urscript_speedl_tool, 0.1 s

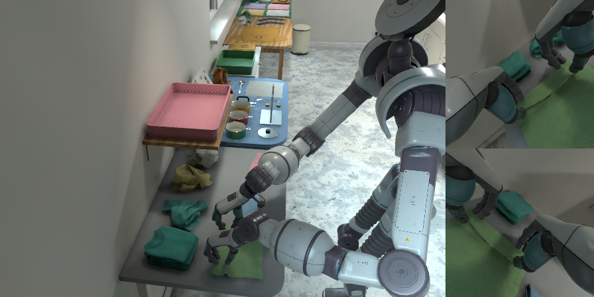R 10 1099 1086, -1 100 1, -100 -1 -1, 19, tips 22 38 153, 30 78 155, 6 78 154. L -14 1102 926, -2 100 -1, 95 1 -32, 19, tips 22 -38 153, 30 -78 154, 6 -77 155. Base. Camera 1892, -1 56 83, 100 1 0

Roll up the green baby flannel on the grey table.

speedl(in_tool([-0.005, 0.026, 0.003, 0.09, -0.01, 0.04]), a=5) # right
rq_move(223) # right
set_thumb([0.001, -0.027, 0.018]) # right
set_index([0.000, 0.007, 0.010]) # right
set_middle([0.000, -0.011, 0.009]) # right
speedl(in_tool([-0.001, -0.036, -0.005, 0.00, 0.00, 0.00]), a=5) # left
rq_move(221) # left
set_thumb([0.000, 0.027, 0.010]) # left
set_index([0.000, -0.009, 0.010]) # left
set_middle([0.000, 0.000, 0.000]) # left
set_base([0.000, 0.000, 0.00])
